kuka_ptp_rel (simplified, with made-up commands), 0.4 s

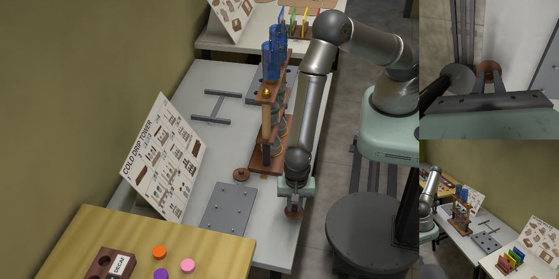R joints -44 49 17 109 -30 26 -19, 300 408 58, 0 0 -100, 98 21 0, 18. Torso joints 538. Camera 178 1348 1217, 28 -69 -67, -95 -30 -8

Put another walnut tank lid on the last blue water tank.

PTP_REL {A1 8.79, A2 -8.51, A3 2.49, A4 1.38, A5 6.15, A6 6.77, A7 -1.04}
GRIP(1.0)
